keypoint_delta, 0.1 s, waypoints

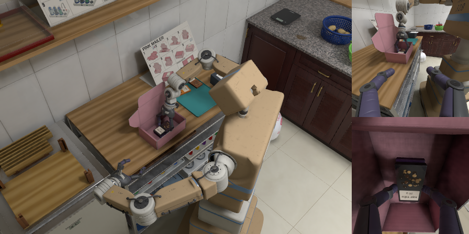R -67 1449 1217, -22 95 -22, 70 0 -71, 50, tips 0 -35 146, 0 32 146. L -188 1318 874, 49 31 82, 86 0 -51, 70, tips 0 44 146, 0 -43 147. Base. Camera 1484, 0 75 67, 100 0 0

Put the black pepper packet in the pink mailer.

R500500501511500489491500510t500499500i500499500 L500500500504500498496500502t500498500i500500500 B500500500
